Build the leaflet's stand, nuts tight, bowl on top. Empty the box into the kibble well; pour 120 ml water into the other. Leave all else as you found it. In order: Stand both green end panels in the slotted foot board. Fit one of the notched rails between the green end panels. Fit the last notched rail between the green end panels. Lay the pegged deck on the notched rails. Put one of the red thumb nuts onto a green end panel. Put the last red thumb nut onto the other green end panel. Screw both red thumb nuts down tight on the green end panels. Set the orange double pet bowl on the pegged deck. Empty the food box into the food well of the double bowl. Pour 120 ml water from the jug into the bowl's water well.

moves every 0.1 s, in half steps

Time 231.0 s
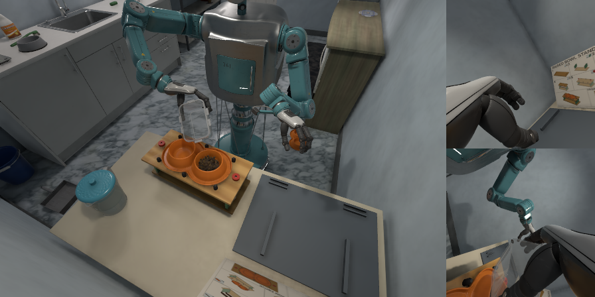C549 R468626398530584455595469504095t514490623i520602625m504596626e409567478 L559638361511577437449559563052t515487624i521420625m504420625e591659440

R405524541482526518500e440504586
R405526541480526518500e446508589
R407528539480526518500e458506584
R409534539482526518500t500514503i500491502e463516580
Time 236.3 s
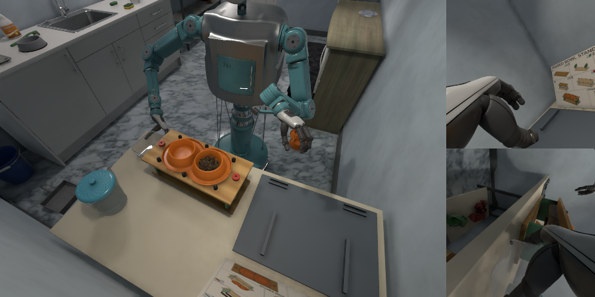C549 R409690420459551424588499452096t515480618i521608623m504607625e398631530 L559638361512577437449559563052t515487624i521420625m504420625e591659439

R514480525500504500500t501499499i501503498
R521474532502504500500t500502502
R522470538502504500500t497505503i500499501
R522470540500504500500t499504503
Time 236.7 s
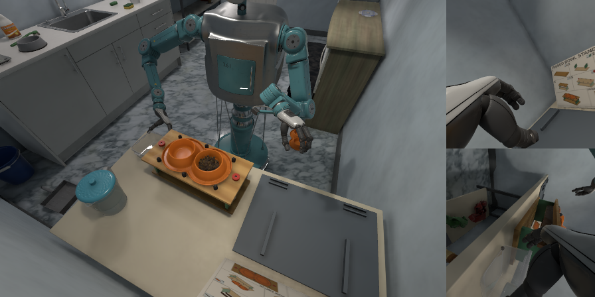C549 R413685427457552426586500449096t514480619i521612621m504611623e395623534 L559638361512577437449559563052t515487624i521420625m504420625e591659439

R524468540500504500500t501502501
R526456540t502501501
R524440538
R519422528
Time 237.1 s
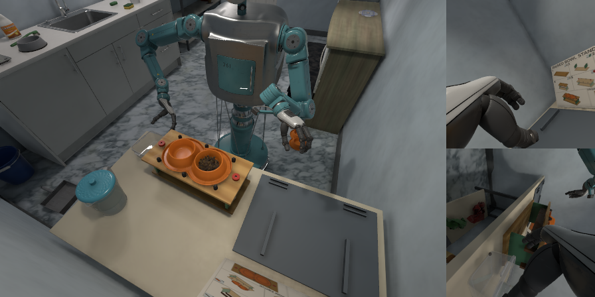C549 R418675436455552427585500448096t515483620i521611621m504611623e393613540 L559638361512577437449559563052t515487624i521420625m504420625e591659439

R512410519
R509412513
R507424511
R505454506
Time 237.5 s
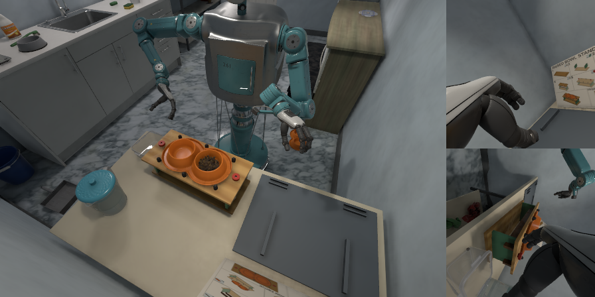C549 R420657440455552427585500448096t515483620i521611621m504611623e392601545 L559638361512577437449559563052t515487624i521420625m504420625e591659439

R502484502
hold
hold
hold
hold
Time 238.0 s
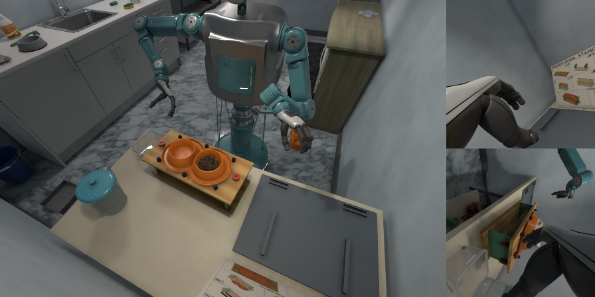C549 R421655440455552427585500448096t515483620i521611621m504611623e392600546 L559638361512577437449559563052t515487624i521420625m504420625e591659439

B500498501
B500494504
R498500500 B500488509
B500481514
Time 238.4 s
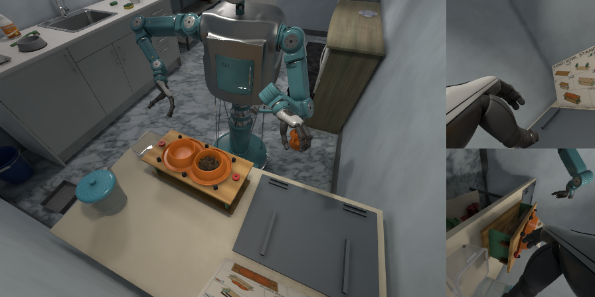C549 R419655439457552426586500450096t515483620i521611621m504611623e389600545 L558638363513577437448559562052t515487624i521420625m504420625e589659441

B499474519
B499468524
B499463528
B500457531
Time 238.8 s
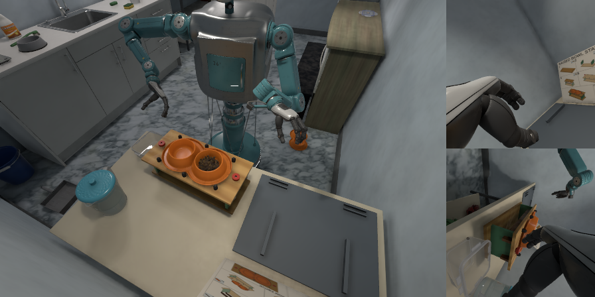C549 R411655437463552423590500456096t515483620i521611621m504611623e375600541 L556638373517577438443559557052t515487624i521420625m504420625e582659452

B500452535
B500448538
B500444542
B500440545
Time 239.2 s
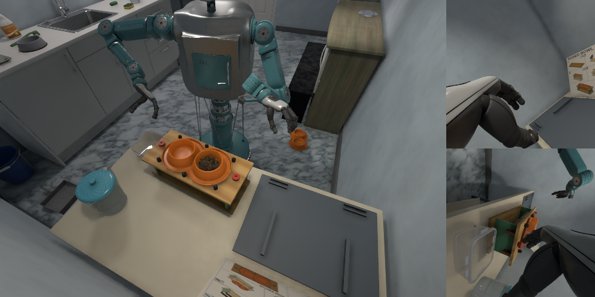C549 R400655433473552419595500468096t515483620i521611621m504611623e352600532 L552638387525577441437559550052t515487624i521420625m504420625e568659468

B500437547
B500434548
B500431550
B501430552
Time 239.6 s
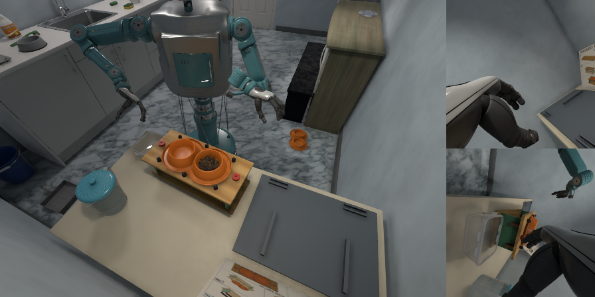C549 R386655426485552416598500483096t515483620i521611621m504611623e324600517 L543638403534577445430559540052t515487624i521420625m504420625e547659486

B501429552
B501429552
B500429553
B500430552
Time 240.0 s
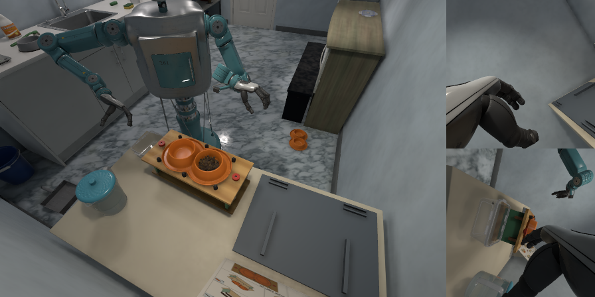C549 R373655416499552414600500499096t515483620i521611621m504611623e297600495 L532638419542577452424559528052t515487624i521420625m504420625e522659501

B501432551
B501434549
B500436547
B500439545
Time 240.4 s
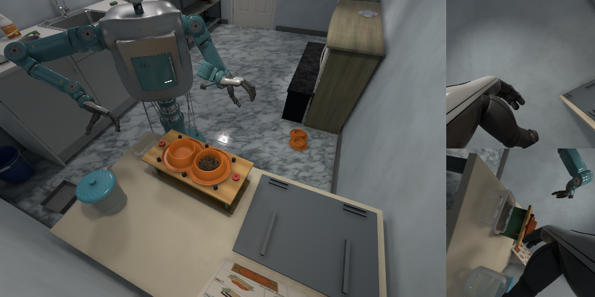C549 R362655405512552415599500514096t515483620i521611621m504611623e275600472 L519638432549577459421559516052t515487624i521420625m504420625e497659512

B500443542
B500447539
B500451536
B499456533
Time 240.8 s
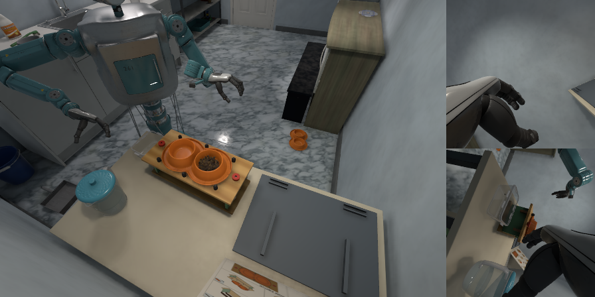C549 R355655395522552417597500526096t515483620i521611621m504611623e260600450 L507638441554577465420559506052t515487624i521420625m504420625e475659517

B499462528
B499468524
B500474520
B500480515
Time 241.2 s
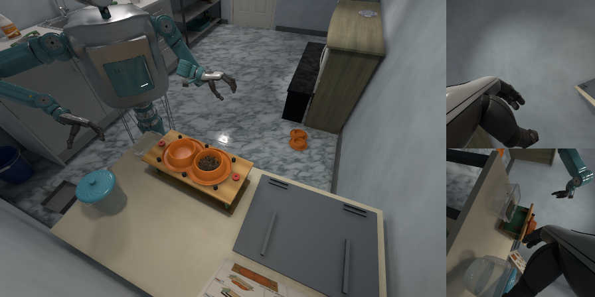C549 R352655389528552419595500533096t515483620i521611621m504611623e252600436 L500638445556577469419559501052t515487624i521420625m504420625e462659520

B499486510
B499492506
hold
hold
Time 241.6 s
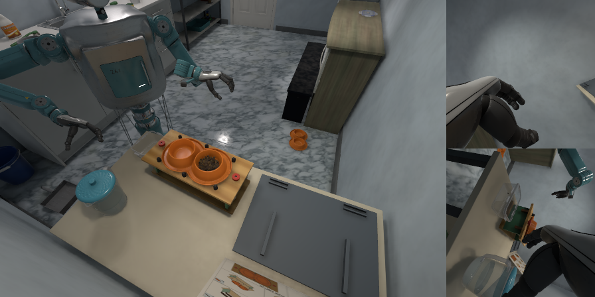C549 R351655388529552420594500534096t515483620i521611621m504611623e250600432 L499638446557577470419559499052t515487624i521420625m504420625e458659520

hold
hold
hold
R500498500 L500498500
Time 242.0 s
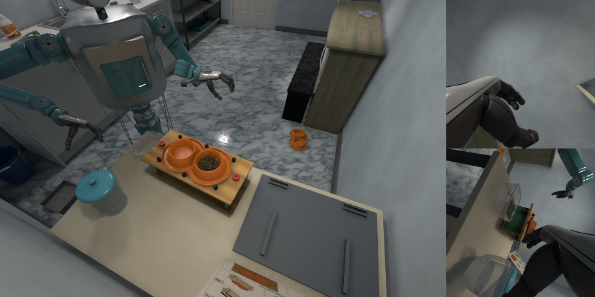C549 R351655388529552420594500534096t515483620i521611621m504611623e251600432 L499638446556577470419559499052t515487624i521420625m504420625e458659520

Re498502502 Le503506494
R500498500e496506502 L500498500e509516485
Re496510502 Le512524479
Re496512502 Le514526475
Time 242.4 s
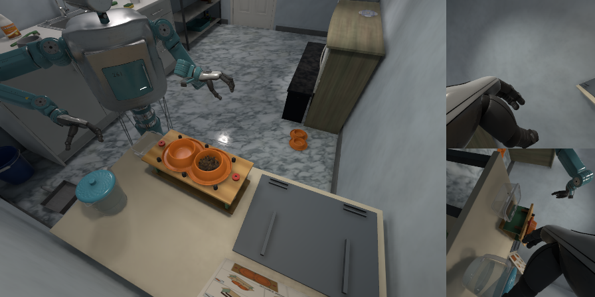C549 R351655388529552420594500534096t515483620i521611621m504611623e250601432 L499638446556577470419559499052t515487624i521420625m504420625e459662518

Re496512504 Le512526475
R500500500e496512502 L500500500e510522477
R500500498e498508502 L500502500e508516483
Le505508491
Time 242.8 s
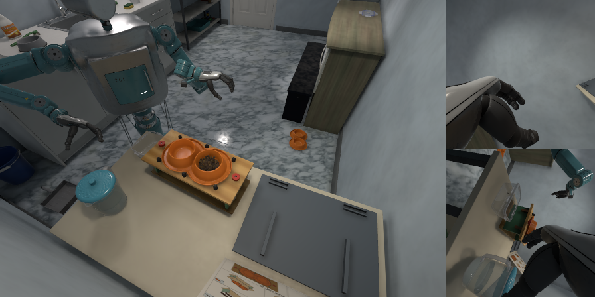C549 R351655388529552420594500534096t515483620i521611621m504611623e249604433 L499638446556577469419559499052t515487624i521420625m504420625e462666513

hold
hold
hold
hold
R502502498
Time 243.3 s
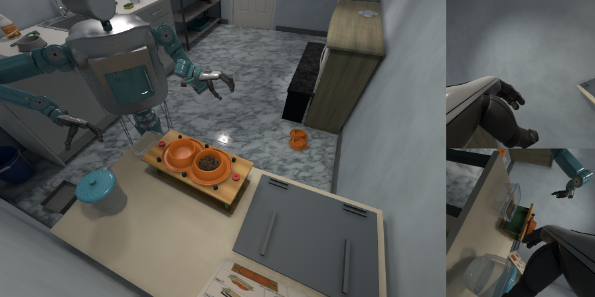C549 R351655388529552419594500534096t515483620i521611621m504611623e249604433 L499638446556577470419559499052t515487624i521420625m504420625e462667513

R503500488502504498500
R505496471504510496500
R510492453507516491500
R514488434511520487500
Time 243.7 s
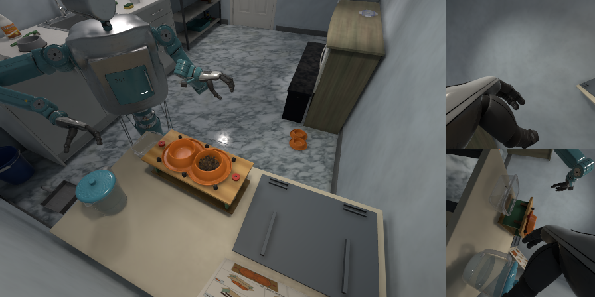C549 R352654382526553419596496528096t515483620i521611621m504611623e251607430 L499638446556577470419559499052t515487624i521420625m504420625e462667513

R517482420514526483500
R516476410520532478500e531546467
R515474404525536472500e533556469
R513476400533540465500e537564470
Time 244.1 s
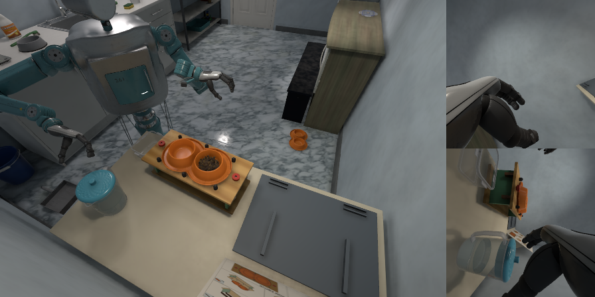C549 R356650363517562423597477504096t515483620i521611621m504611623e257616424 L499638446556577470419559499052t515487624i521420625m504420625e462667513

R509474401542542458500e544566472
R501480407552542451500e548570477
R494490416559542444500e551574485
R487502427565540440500e555578491
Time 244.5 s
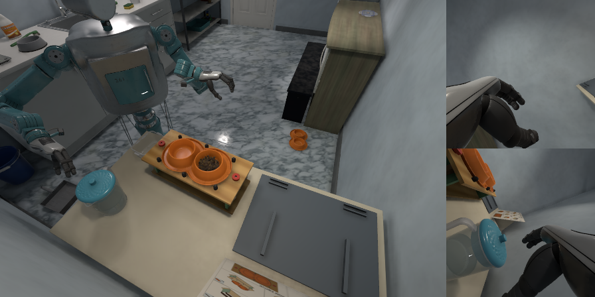C549 R357647344522581445579452461096t515483620i521611621m504611623e267631418 L499638446556577470419559499052t515487624i521420625m504420625e462666513

R482512441570534435500e556578499
R480524456574530431500e555576507
R475532470574524429500m501500499e554572515
R474538480570520427500e552568521
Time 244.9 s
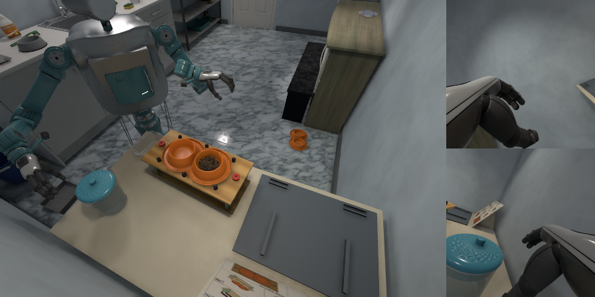C549 R354651336556581484541456420096t515483620i521611621m504611623e279647419 L499638446556577470419559499052t515487624i521420625m504420625e462667513

R473540490566516428500e551560525
R472542499560514432500e545554528 L500500500
R472540505550510437500e539546529
R472538507541508444500e534538525
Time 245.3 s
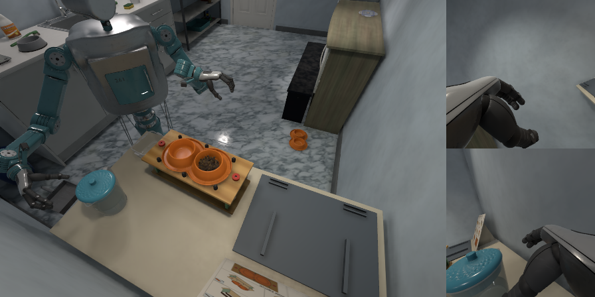C549 R349659336589545506515483403096t515483621i521611621m504611622e289658425 L499638446556577470419559499052t515487624i521420625m504420625e462667513

R476532506534508453500e528530523
R480524506525506464500e522522518
R486518505516504474500
R492508503509502487500
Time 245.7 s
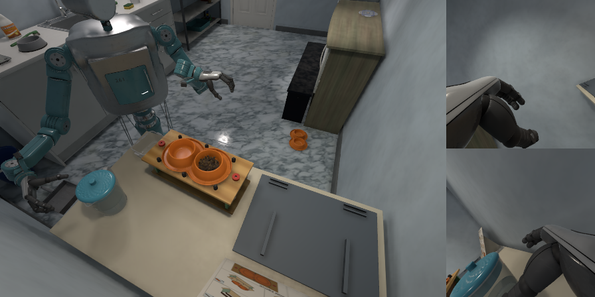C549 R345663337598516508508499400096t515483621i521611621m504611622e294663429 L499638446556577470419559499052t515487624i521420625m504420625e462667513

hold
R500500500
hold
hold
hold
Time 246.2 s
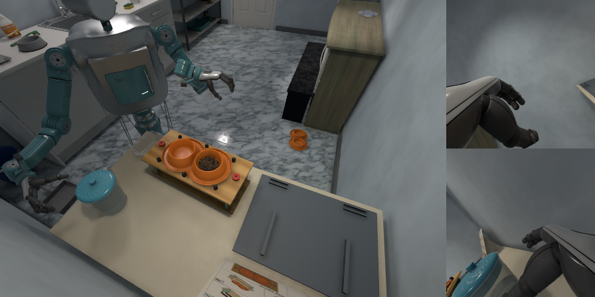C549 R345663337599514508508500400096t515483621i521611621m504611622e294664429 L499638446556577470419559499052t515487624i521420625m504420625e462667513

R516524501t500498499i500502499m500502499
R530548503t500494496i500507495m500508495
R536554503t500488493i500512491m500513491
R530546503t499488493i500511492m500511492
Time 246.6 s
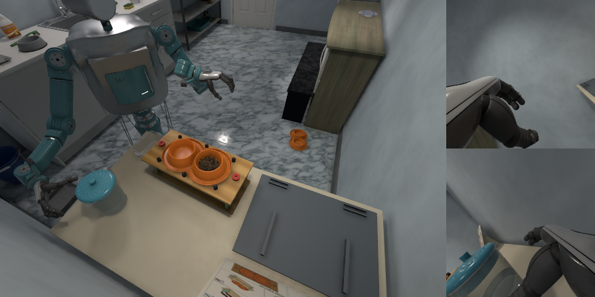C549 R351672338599514508508500400096t515474616i521620615m504621616e298665430 L499638446556577470419559499052t515487624i521420625m504420625e462667513

R518528502t498493495
Rt500496497
hold
Rt501499499
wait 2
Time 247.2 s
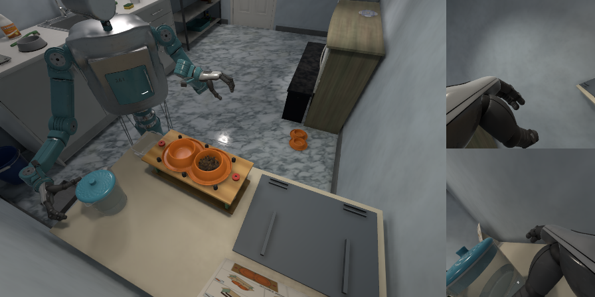C549 R352675338599514508508500400096t515469612i521624612m504625613e300666430 L499638446556577470419559499052t515487624i521420625m504420625e462667513

R524506504500502500500
R551514507500504500500
R565514506500504500500
R567510504
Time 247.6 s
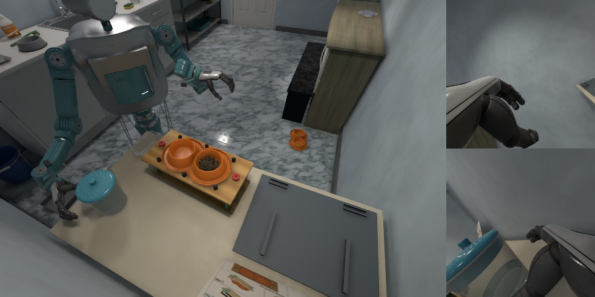C549 R363677339599514506506500400096t515469611i521624612m504625613e305668432 L499638446556577470419559499052t515487624i521420625m504420625e462667513

R569510504
R567510504
R558508503
R544506502
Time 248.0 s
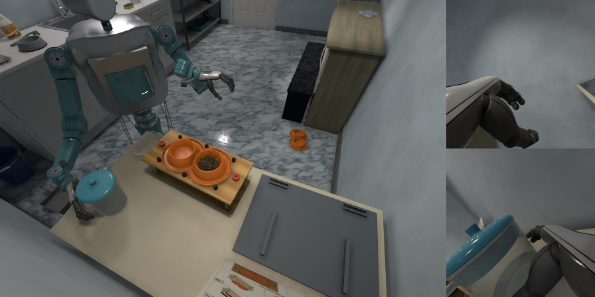C549 R376679340599514506506500400096t515469611i521624612m504625613e313669432 L499638446556577470419559499052t515487624i521420625m504420625e462667513

R526504502
hold
hold
R500500500
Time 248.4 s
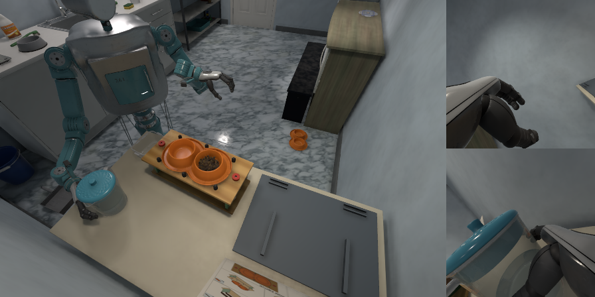C549 R378679340599514506506500400096t515468611i521624612m504625613e314669431 L499638446556577470419559499052t515487624i521420625m504420625e462667513

Ri500497502m500498502
Ri500495504m500496504
Rm500496504
Ri500495504m500495504
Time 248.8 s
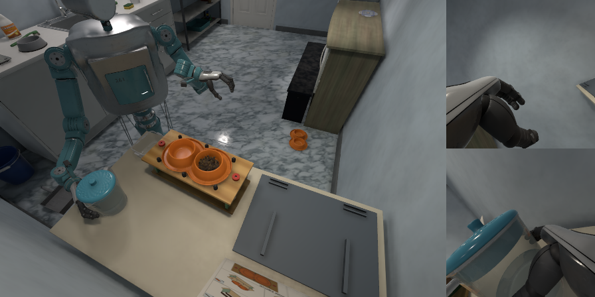C549 R378679340599514506506500400096t515468611i521619616m504621617e314669432 L499638446556577470419559499052t515487624i521420625m504420625e462667513

Ri500495504m500494504
Ri500494504m500494504
Ri500493504m500494503
Ri500493504m500494503
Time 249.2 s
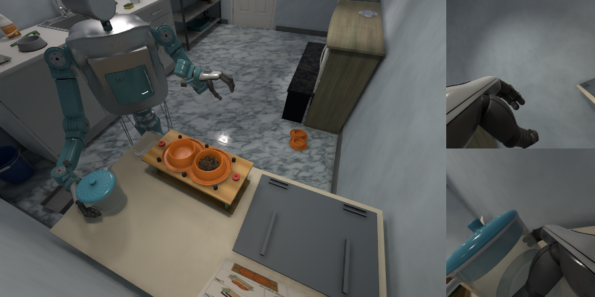C549 R378679340599514506506500400096t515468611i521612621m504613621e314669432 L499638446556577470419559499052t515487624i521420625m504420625e462667513

Ri500494503m500495503
Ri500499500m500496503
Rm500496502
Rm500495501
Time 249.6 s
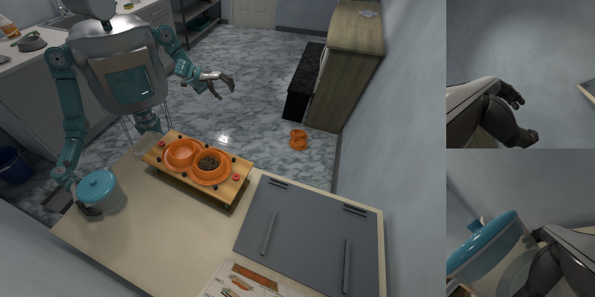C549 R378679340599514506506500400096t515468611i521611621m504609624e314669431 L499638446556577470419559499052t515487624i521420625m504420625e462667513

Rm500499500
Rt500510506i500492503m500496501
Rt501521510i500484504m500491501
Rt501529511i500477505m500486501
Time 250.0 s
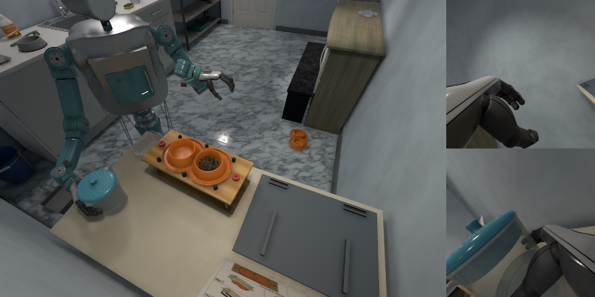C549 R378679340599514506506500400096t515478617i521606623m505605625e314669431 L499638446556577470419559499052t515487624i521420625m504420625e462667513

Rm500486501
Rt502528507i499475506m500482501
Ri499475506
Rt500526506i499474506m500482501
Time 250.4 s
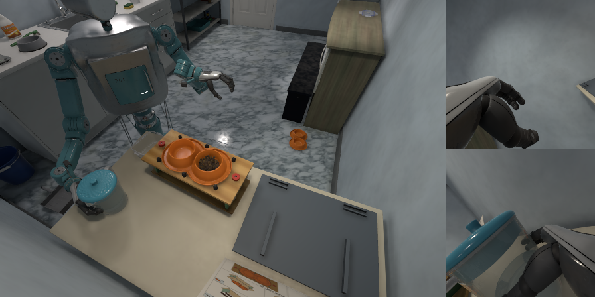C549 R378679340599514506506500400096t517481620i521607624m504604625e314669432 L499638446556577470419559499052t515487624i521420625m504420625e462667513

Rt499525505i499472505
R502496500
R500472498500498500500
R500444498498496498500
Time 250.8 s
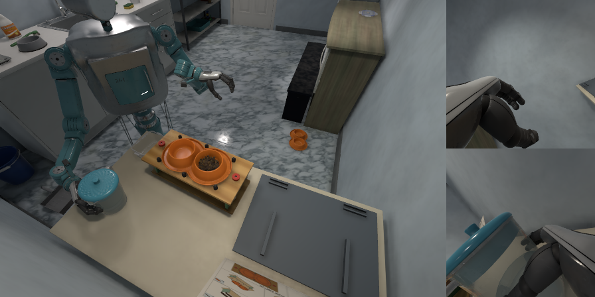C549 R378676340599514507507500400096t513480619i521605624m503604625e314669432 L499638446556577470419559499052t515487624i521420625m504420625e462667513

R498422496498496496500t501524505
R500416500498496498500
R507418505498494498500
R515422515500492498500
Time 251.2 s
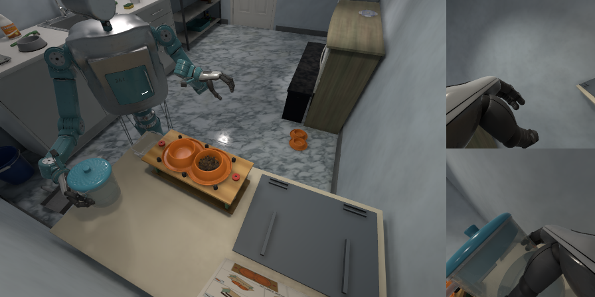C549 R379659341599513511511498401096t513480619i521605624m503604625e310667429 L499638446556577470419559499052t515487624i521420625m504420625e462667513

R531424529502492498500t503523505m501482501
R544422542504492500500
R553426549504490500500
R553428551504488500500t503522505
